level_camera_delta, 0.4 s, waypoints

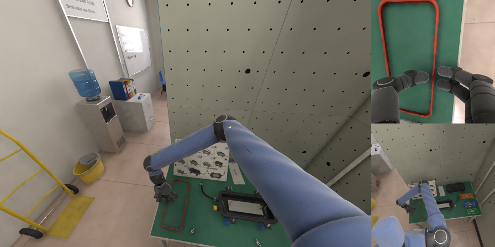R -124 908 400, 16 99 -3, -97 16 19, 16, tips 0 -20 158, 15 19 160, -15 18 160. Base. Camera 926, 0 57 82, 100 0 0

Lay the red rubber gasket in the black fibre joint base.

R499515500500500501501t500500500i500500500m500500500 B500500500
